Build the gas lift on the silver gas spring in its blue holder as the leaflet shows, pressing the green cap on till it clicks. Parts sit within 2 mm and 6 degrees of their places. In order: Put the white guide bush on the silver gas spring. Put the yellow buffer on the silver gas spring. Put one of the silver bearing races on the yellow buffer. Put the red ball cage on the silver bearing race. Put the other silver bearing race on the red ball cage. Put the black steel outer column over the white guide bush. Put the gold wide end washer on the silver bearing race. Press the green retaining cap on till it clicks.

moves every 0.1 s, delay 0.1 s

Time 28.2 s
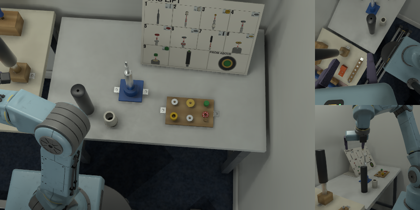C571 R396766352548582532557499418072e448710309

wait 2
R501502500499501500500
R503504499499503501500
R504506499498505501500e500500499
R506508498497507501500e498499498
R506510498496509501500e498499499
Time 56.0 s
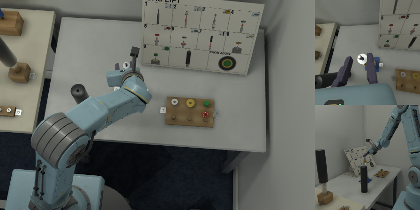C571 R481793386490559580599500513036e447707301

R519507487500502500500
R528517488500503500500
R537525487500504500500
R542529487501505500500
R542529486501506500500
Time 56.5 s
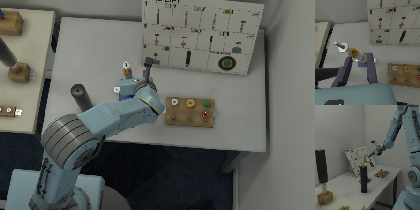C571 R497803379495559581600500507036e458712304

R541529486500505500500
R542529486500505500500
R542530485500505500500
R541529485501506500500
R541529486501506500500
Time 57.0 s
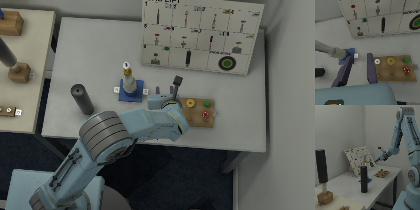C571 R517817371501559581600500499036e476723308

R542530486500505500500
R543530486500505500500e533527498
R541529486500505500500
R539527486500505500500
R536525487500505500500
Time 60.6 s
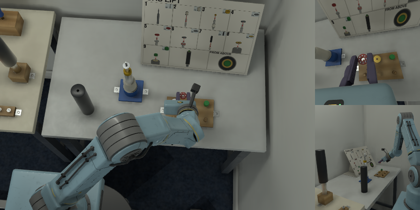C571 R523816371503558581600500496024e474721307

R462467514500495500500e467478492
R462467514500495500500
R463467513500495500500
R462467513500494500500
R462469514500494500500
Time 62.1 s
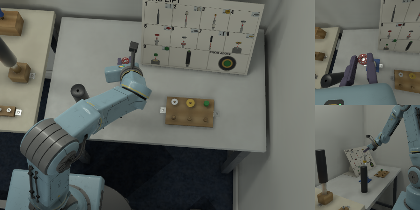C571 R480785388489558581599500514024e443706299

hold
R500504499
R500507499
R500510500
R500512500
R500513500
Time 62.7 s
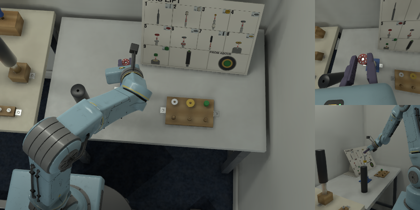C571 R479790388489558581599500513024e444707300

R500511500500500500512
R500507500
hold
R501500500
hold
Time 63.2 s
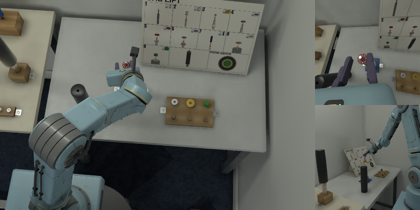C571 R480793388489558581599500514036e446707302

hold
hold
R502496495
R506493489
R510497485500501500500
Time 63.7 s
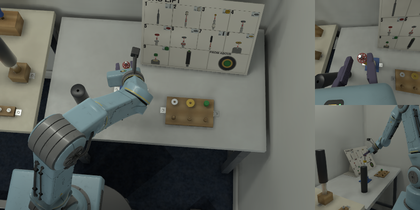C571 R481791386489558581599500513036e445707300

R515506486500503500500
R521520489500506501500
R527532492499507500500
R531541493499508500500
R532542492499509500500
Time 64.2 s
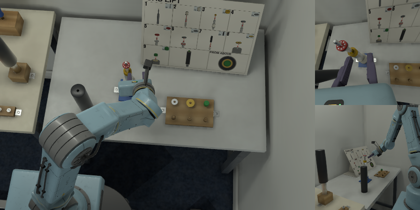C571 R495806379499558581600500501036e454711305

R533543491499510500500e535520518
R533543491500510500500
R533543491500509500500
R533543492499509500500
R532541492499509500500
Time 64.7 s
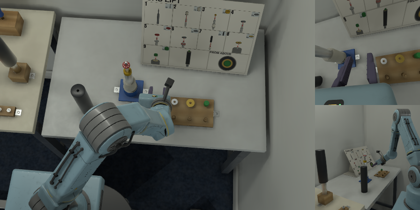C571 R511827375511559580599500486036e473724315

R530537492499507500500
R524528494500505499500
R518520495500504499500
R509511497500502500500
R505505498
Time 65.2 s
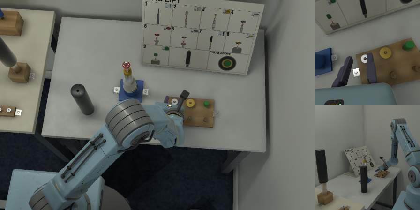C571 R522841371518560578597500477036e484735320

R502501500
hold
hold
hold
R499505501
R499511503
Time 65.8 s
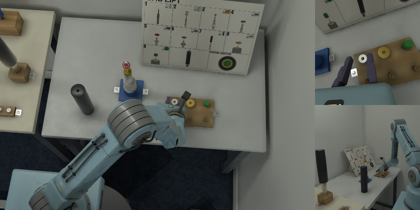C571 R522843372518560578597500477036e484736320

R499514504
R498513504
R498509502
R498505501500501500464
hold
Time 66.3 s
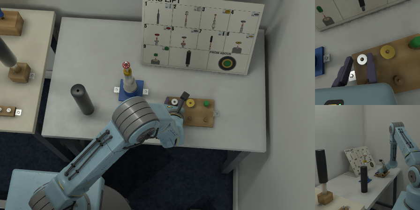C571 R521848373519560578597500477033e486740324

R499500500
hold
hold
hold
hold
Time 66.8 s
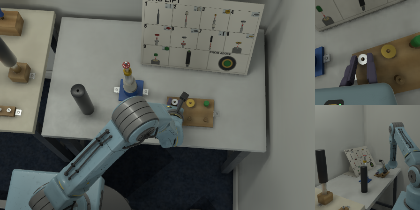C571 R521848373519560578597500477023e486740324

R500494500
R499486500
R496473501500499500500e487479487
R493464503500497500500e482473483
R485459505499495500500e476470482
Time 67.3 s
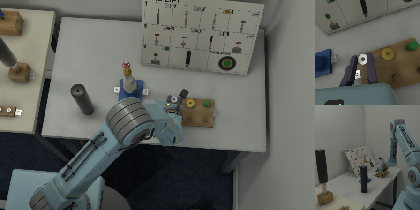C571 R520837374518560578598500478023e481732319

R478459508499493500500
R473458509500492500500
R472458509500492500500
R472459509500491500500
R472458510500491500500
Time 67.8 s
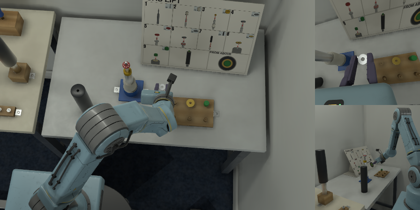C571 R506814378507560580600499492023e465717310

R473459509500491500500
R472458509500491500500
R472459510501492501500
R471461510501492501500
R470467510500493500500
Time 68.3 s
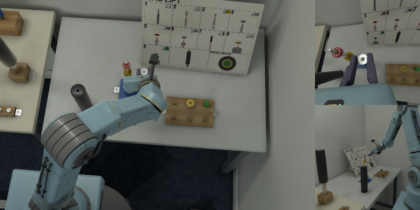C571 R489790384493559580600500509023e449708301

R470475510500494500500
R475487509
R481497506
R490503504
R497503501
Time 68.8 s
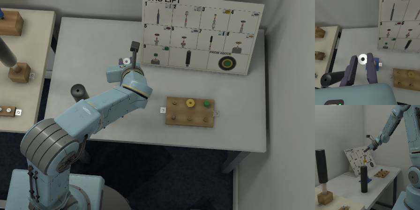C571 R479786388490559580599500513023e442706299

R500503500
R500501500
hold
hold
R500502500
R501505500500499499500
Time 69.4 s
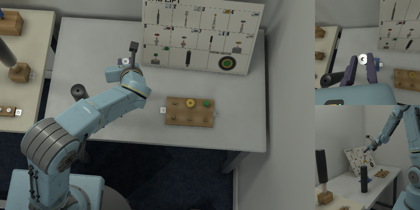C571 R479787388490559580599500513023e443706299

R501507500
R500509500
R500509500
R500508500500500500513
R500505500
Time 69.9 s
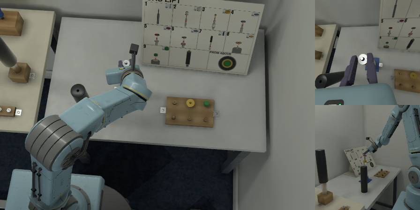C571 R480791388489559580599499514025e445707301

hold
hold
hold
R501500500
hold
hold
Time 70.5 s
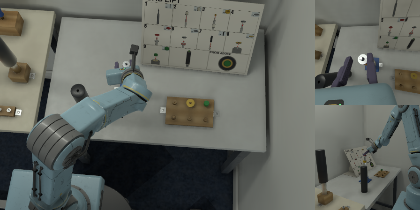C571 R480791388489559580599499514037e445707301

hold
R502496495
R503493490500500500530
R496495488499497500500
R485501489499494500500
R471506488499490500500
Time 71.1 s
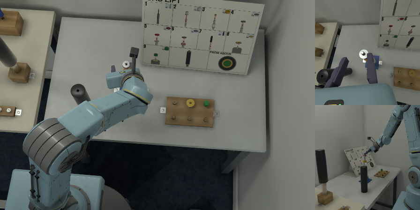C571 R478790384486560579598499518061e443706298

R460510487499486500500
R453514487498484499500
R452514487498483499500
R454513487499484500500
R457512488499485500500
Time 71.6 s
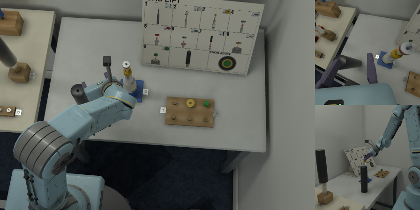C571 R451797377464562569588499547067e439705297

R466510490498488500500
R477507493499492500500
R487504497499495500500
R493502498
R498501499500499500500
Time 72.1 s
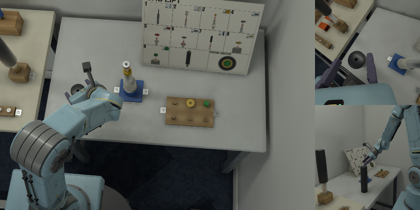C571 R442800374456564564582499557067e437704297

hold
R500500500
hold
R500501500
R499505501
R497510502
R495517504
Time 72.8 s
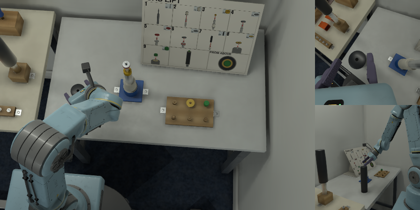C571 R441802375456564564582499557067e439705299

R494522504e515507517
R495520503e514507515
R496515500e510505511
R497509500
R499505500500501501460
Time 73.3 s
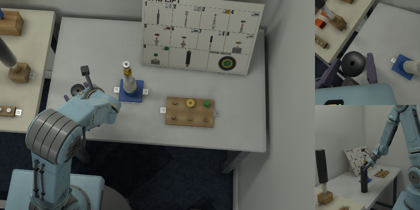C571 R439811376456564563582499557067e445708306

R499501499500501501460
R499500499500500500460
R499500499500500500460
R500500500500500500460
R500500500500500500490
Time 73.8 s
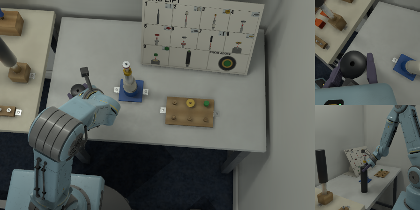C571 R439811375456563564582500557050e445708306

R500500500500500500490
R500500500500500500490
hold
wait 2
R500493500
R501484500
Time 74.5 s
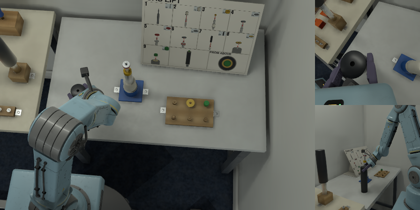C571 R439810376456563564582500557049e444708305

R504470501500501500500
R509459503500503500500
R517453506500506500500
R523453509500509500500
R526454511501510500500
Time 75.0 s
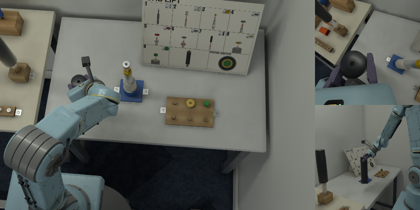C571 R445790378462564567587500550049e433703292

R527453511501510500500
R528453511500511500500
R528454511500511500500
R527454511501510500500
R528453511501510500500
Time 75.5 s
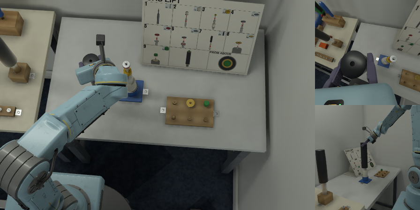C571 R460765383476564573595499532049e428701285

R528454510501511501500
R529456510501511501500
R530461511500509500500
R531468512500507500500
R527482511501505500500
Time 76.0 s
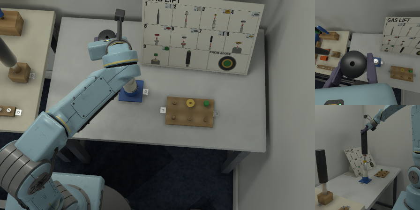C571 R476743389488563576599500515049e431702287

R521494508
R511500504
R504503501
hold
hold
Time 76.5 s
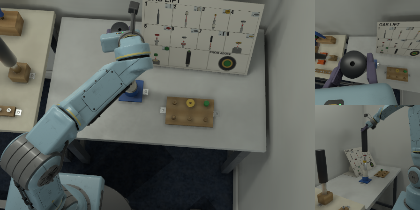C571 R482743391490563577599499513049e434703290

hold
R500505499
R500514499500500501500
R500527499
R500537499
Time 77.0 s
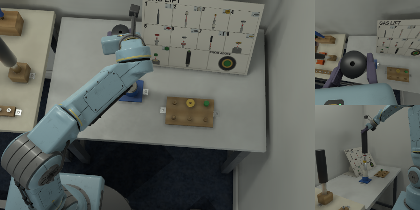C571 R482749391490562577599500513049e435703291

R500545499
R499548499
R499549499
R500546499
R500536499
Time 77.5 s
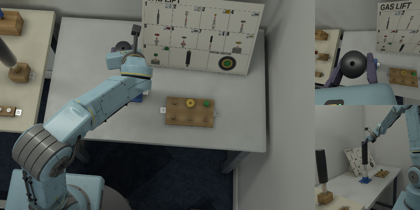C571 R483775391490563577599499513049e441705297

R499527499e514505507
R499519499
R501515499
R499516499
R499519499
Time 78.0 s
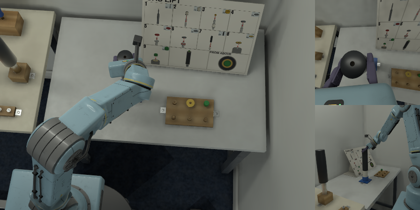C571 R482787391490563577599500513049e446707300

R500518499
R500517499
R500513499
R500511499
R500509499
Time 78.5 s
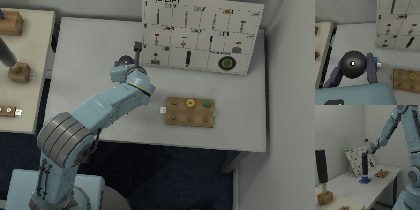C571 R482797391490563577599500513049e451709303

R500509500500500500514
R500505500
hold
hold
hold
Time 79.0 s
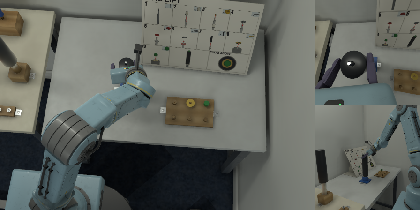C571 R482798391490563577599500513064e452710304

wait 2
R502497496
R505492490
R507484480
R509481474
R513488473500502501500
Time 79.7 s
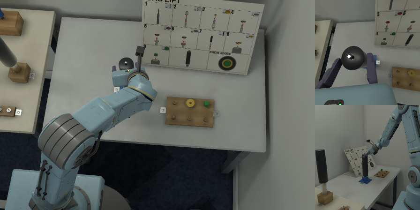C571 R485792383490563577599499513064e448707299

R520500478500504501480
R527515486501506500500
R531528492501508500500
R534535494501509500500
R535537495501510499500
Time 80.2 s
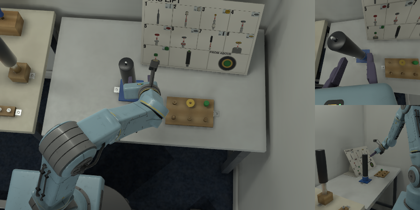C571 R498800376498562578600500503044e457710300

R535538495501510499500
R535537496501509500500
R535536496501509500500
R535537495501510500500e534526512
R535538495502510500500
